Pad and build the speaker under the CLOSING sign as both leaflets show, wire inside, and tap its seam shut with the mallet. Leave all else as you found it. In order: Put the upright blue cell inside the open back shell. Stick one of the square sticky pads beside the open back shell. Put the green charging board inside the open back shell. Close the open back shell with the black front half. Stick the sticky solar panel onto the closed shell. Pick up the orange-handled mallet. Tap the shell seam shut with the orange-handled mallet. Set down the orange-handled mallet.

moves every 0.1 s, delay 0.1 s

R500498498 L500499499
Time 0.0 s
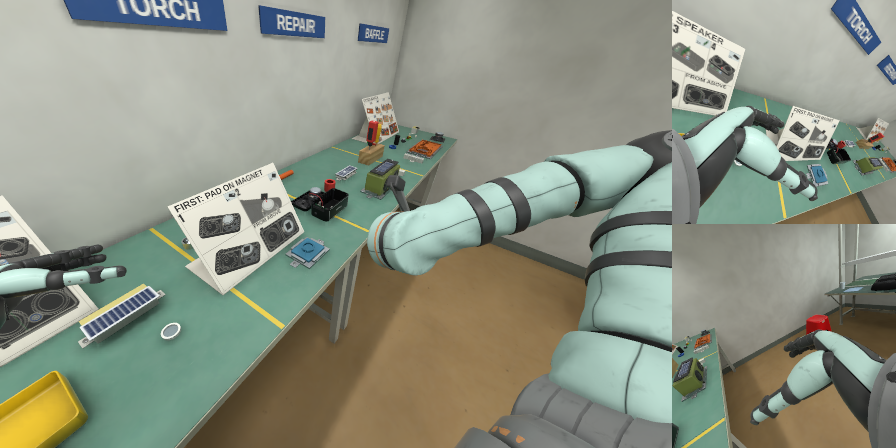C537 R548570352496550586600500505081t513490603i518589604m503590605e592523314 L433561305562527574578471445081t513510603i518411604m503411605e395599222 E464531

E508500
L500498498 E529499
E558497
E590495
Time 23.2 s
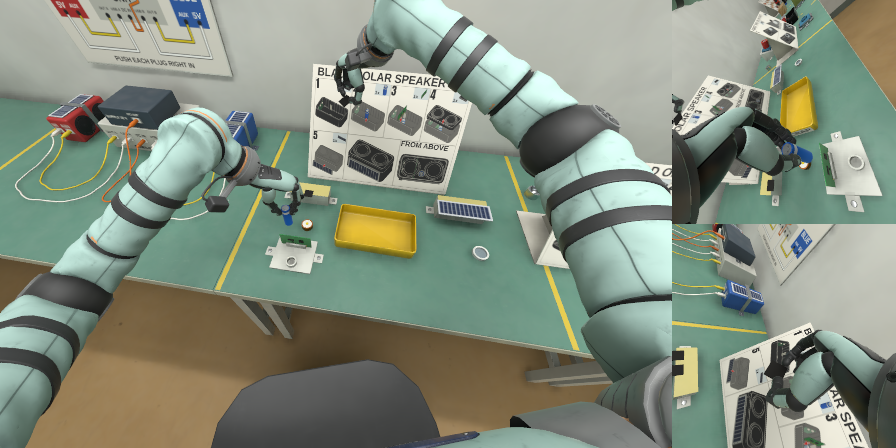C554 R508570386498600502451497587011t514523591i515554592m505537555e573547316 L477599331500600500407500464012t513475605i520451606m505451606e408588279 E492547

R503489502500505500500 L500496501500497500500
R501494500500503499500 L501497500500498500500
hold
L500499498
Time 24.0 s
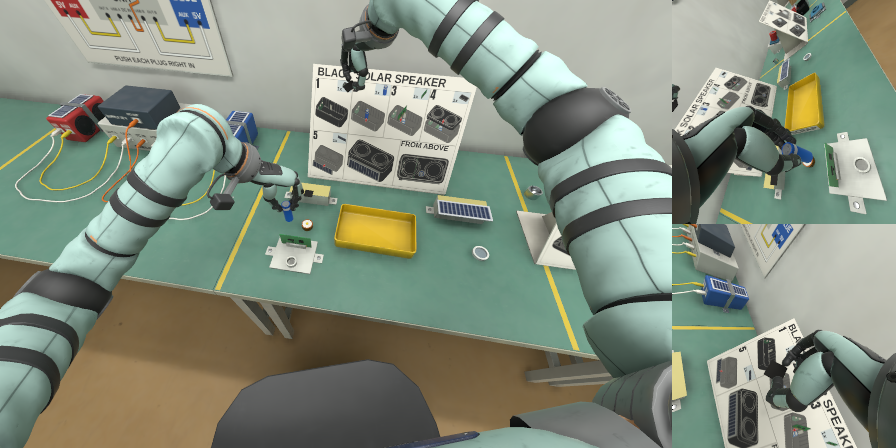C554 R509565387499600503460497592011t514523591i515554592m505537555e572543317 L477598332500600501409500458012t513475605i520451606m505451606e408588280 E492547

B498490495
B494477488
B490465480
B487455474
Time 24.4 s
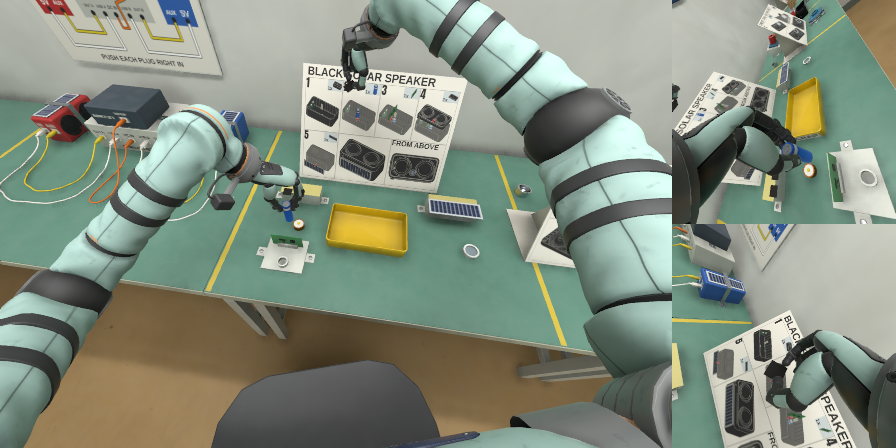C554 R511565387500600503460498592011t514523591i515554592m505537555e572543317 L478598332501600500409501458012t513475605i520451606m505451606e409587279 E492547

B486447471
B484443469
B484443468
B485445469
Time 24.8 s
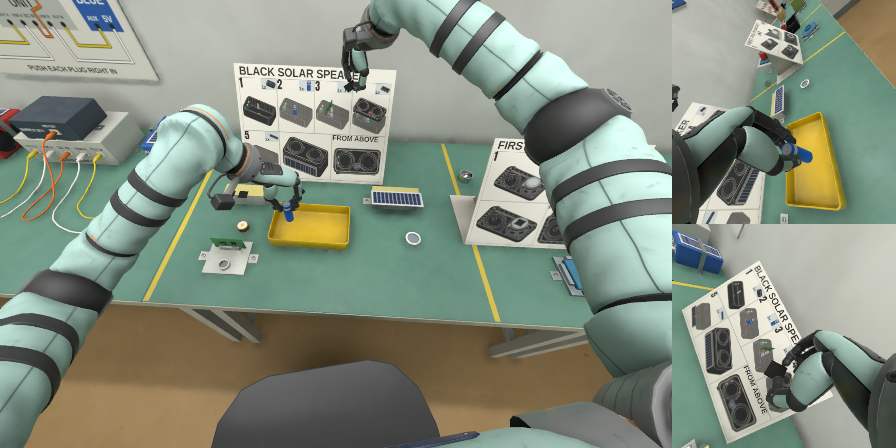C555 R509565387499600503460497592011t514523591i515554592m505537555e567543317 L477598332500600500409500458012t513475605i520451606m505451606e403587279 E492547

B487451472
B489460477
R496498499500500500500 Lt502493498m500503498 B492471484
Rt501504498m500501499 B496485492
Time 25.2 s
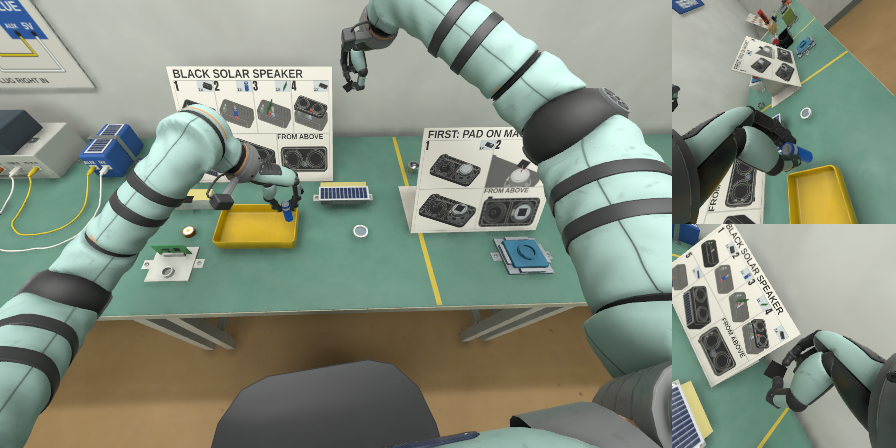C554 R509565388498600503460497591011t514523591i515554592m505537555e567543317 L476598332500600500409500458012t513475605i520451606m505451606e403588279 E492547

B499493496
B499487493
B499475486
B498462479
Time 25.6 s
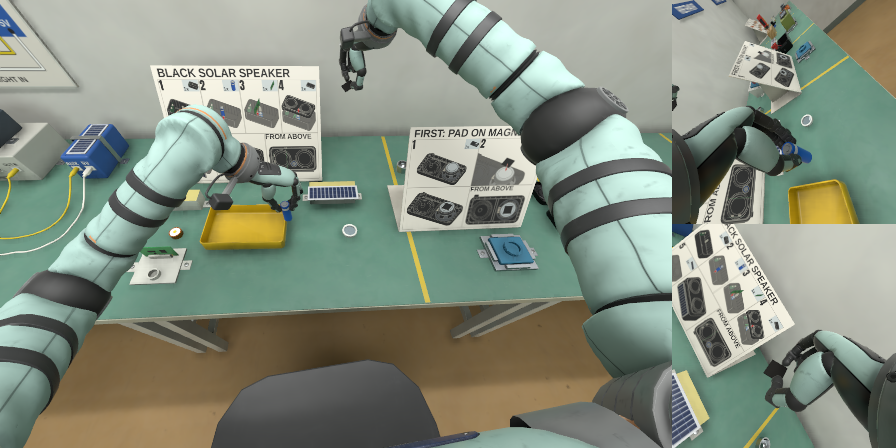C554 R510565388500600503460498591011t515523591i515554592m505538554e573543317 L478598332501600500409501458012t513475604i520451606m506451605e410588279 E492547

B497452474
B497445470
B497441468
B496441468
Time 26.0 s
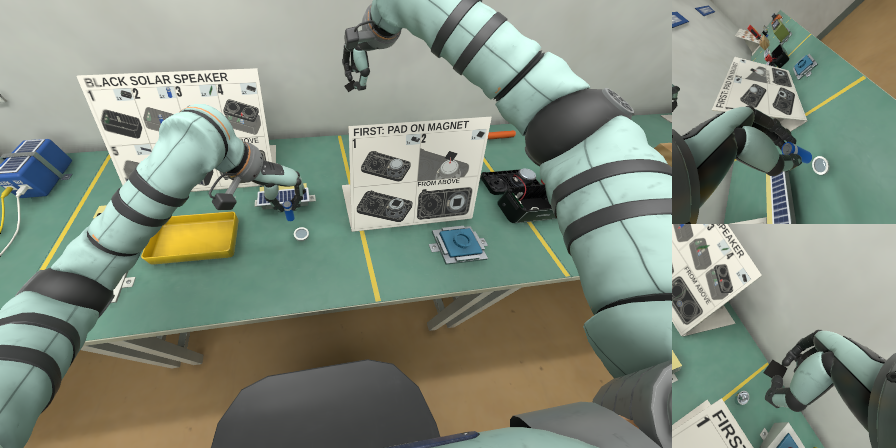C554 R510565388498600503460497592011t515523591i515554592m505538554e567543317 L477598332500600500409500458012t513475604i520451606m506451605e403587278 E492547

B496445470
B497452474
B498462479
B499473485
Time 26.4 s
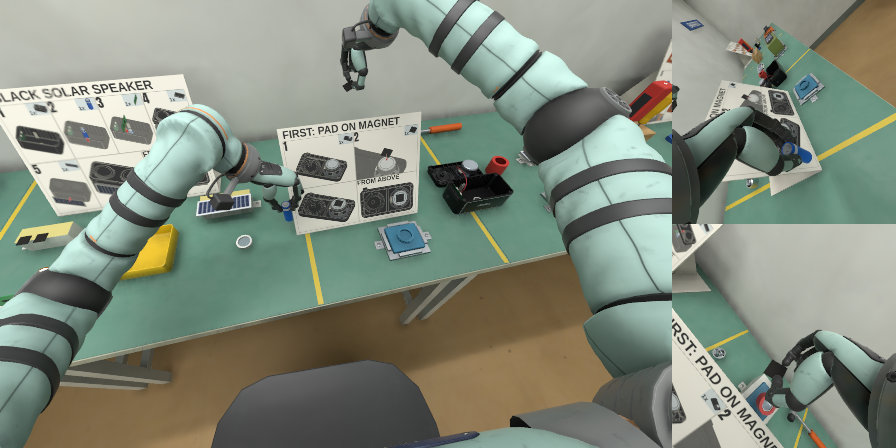C554 R509565387498600503460497591011t515523591i515554592m505538554e567543317 L476598332500600500409500458012t513475604i520451606m506451605e403588279 E492547

B500486492
B501492496
R495498498 B502486492
B504473485
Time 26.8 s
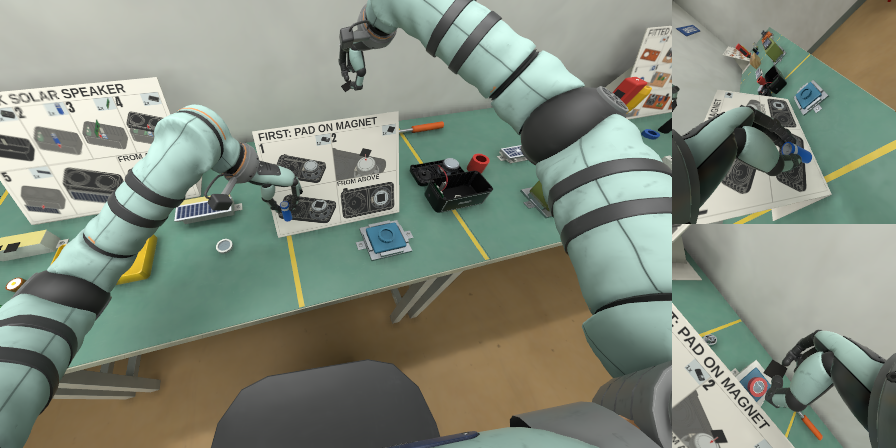C554 R509565388499600503460497591011t515523591i515554592m505538554e571543317 L476598332501600501409501458012t513475604i520451606m506451605e407588279 E492547

B507460478
B508450473
B508444470
B509441468
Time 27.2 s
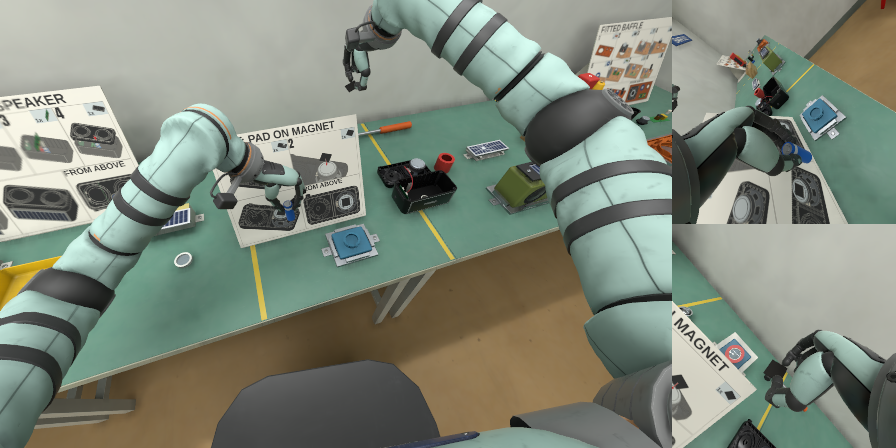C554 R511565388499600502460497592011t515523591i515554592m505538554e568543316 L478598332500600500409500458012t513475604i520451606m506451605e405587278 E492547

B509442468
B508447470
Lt500493498m500502499 B507454474
B505464480
